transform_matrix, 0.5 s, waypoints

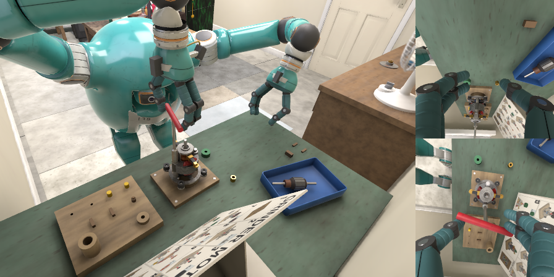R 475 -81 238, 0 1 -100, 96 28 1, 64, tips 0 -42 146, 12 39 146, -12 40 147. L 467 222 131, 5 -42 -91, 99 12 0, 49, tips 0 34 146, 12 -33 147, -12 -33 147. Base. Camera 854 -263 526, -62 45 -65, 54 84 7
right matrix: -0.284 0.959 0.002 0.475 0.959 0.284 0.011 -0.081 0.010 0.005 -1.000 0.238; gripper: 0.064; thumb: 0.000 -0.042 0.146; index: 0.012 0.039 0.146; middle: -0.012 0.040 0.147
left matrix: -0.104 0.993 0.052 0.467 0.900 0.116 -0.419 0.222 -0.423 0.004 -0.906 0.131; gripper: 0.049; thumb: 0.000 0.034 0.146; index: 0.012 -0.033 0.147; middle: -0.012 -0.033 0.147
base: 0.000 0.000 0.000

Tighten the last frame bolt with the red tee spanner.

right matrix: -0.030 1.000 0.003 0.477 0.999 0.030 0.011 -0.082 0.011 0.003 -1.000 0.238; gripper: 0.049; thumb: 0.000 -0.039 0.145; index: 0.012 0.038 0.146; middle: -0.012 0.038 0.147
left matrix: -0.104 0.993 0.052 0.467 0.901 0.116 -0.419 0.222 -0.422 0.004 -0.906 0.131; gripper: 0.050
